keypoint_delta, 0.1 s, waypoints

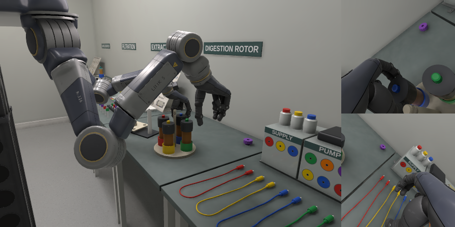R 112 213 653, 0 100 1, 78 -1 62, 57, tips 15 10 124, 24 83 125, 6 83 125, -10 40 66, -21 39 60. L 44 329 1025, 0 100 0, -84 0 -54, 44, tips 15 -17 124, 24 -76 125, 6 -76 124, -10 -40 63, -21 -39 57. Base. Camera 1245, 0 29 96, 100 1 0

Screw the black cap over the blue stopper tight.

R501500502496500496504501501t500500500i501500500m501501500r500500499l500500500 L499506501503499537493501460t502476495i499513498m500511498r500500496l500500497 B500500500
